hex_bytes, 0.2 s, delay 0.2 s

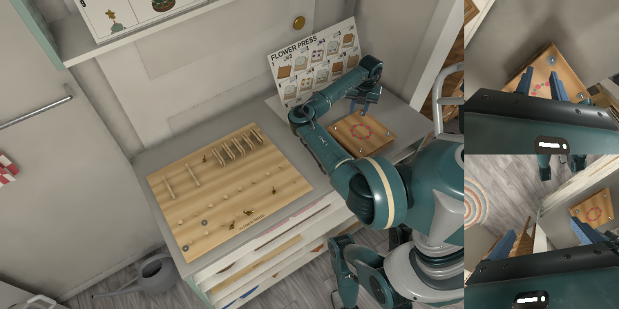R 644 659 696, 0 100 0, -99 0 -15, 110. L 377 897 857, 1 100 0, 91 0 -41, 34. Base. Camera 980, -10 79 61, 99 12 0

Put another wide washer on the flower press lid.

8008008008008008000005C4692809800800800B14800800800
